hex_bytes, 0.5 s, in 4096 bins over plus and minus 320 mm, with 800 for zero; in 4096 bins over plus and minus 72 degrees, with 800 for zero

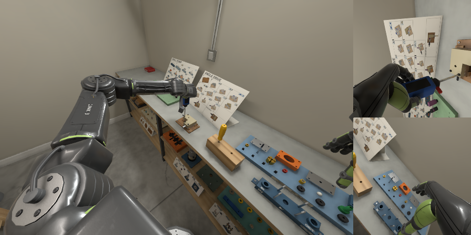R 408 283 156, 0 100 0, 58 0 81, 96, tips 15 -12 123, 21 106 124, 4 106 125, -13 107 122, -28 104 102. L 62 376 658, -21 61 76, -97 -5 -23, 36, tips 15 -20 124, 21 -71 125, 4 -71 125, -13 -70 122, -26 -69 109. Base. Head 36 40. Camera 597, 0 64 76, 100 0 0

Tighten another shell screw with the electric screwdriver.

8017FB7FE8008008000008008008008008008008008008008008008008008008007EE8067F080D80180BC9B8007F37FD8017F480A8027F98038008008007F97FE802800800800800800
